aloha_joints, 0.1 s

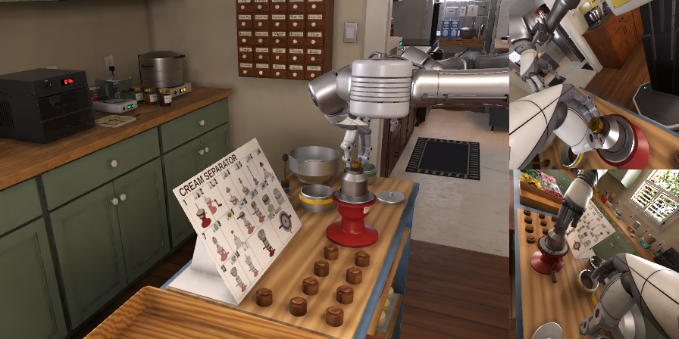R joints 48 70 -50 141 57 -66 42, 523 -187 268, 0 0 -100, 77 64 0, 83, tips 10 1 134, 26 100 135, 7 101 136, -11 43 71. L joints 80 55 -76 111 119 -60 -53, 537 67 243, 0 3 -100, 45 89 3, 31, tips 15 -27 134, 26 -74 135, 7 -75 135, -11 -43 71. Torso joints 814. Base. Camera 267 1254 679, 41 -84 -35, -90 -43 -2
[1.402, 0.951, -1.328, 1.938, 2.073, -1.043, -0.924, 0.30, 0.015, -0.027, 0.134, 0.026, -0.074, 0.135, 0.007, -0.075, 0.135, -0.011, -0.043, 0.071, 0.843, 1.215, -0.874, 2.454, 0.998, -1.153, 0.733, 0.80, 0.010, 0.001, 0.134, 0.026, 0.100, 0.135, 0.007, 0.101, 0.136, -0.011, 0.043, 0.071, 0.814, 0.000, 0.000, 0.000]

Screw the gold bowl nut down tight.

[1.425, 1.064, -1.453, 2.140, 1.729, -0.730, -0.314, 0.30, 0.015, -0.027, 0.134, 0.026, -0.073, 0.135, 0.007, -0.074, 0.135, -0.011, -0.043, 0.071, 0.843, 1.215, -0.874, 2.452, 0.999, -1.153, 0.731, 0.81, 0.010, 0.000, 0.134, 0.026, 0.100, 0.135, 0.007, 0.101, 0.136, -0.011, 0.043, 0.071, 0.814, 0.000, 0.000, 0.000]
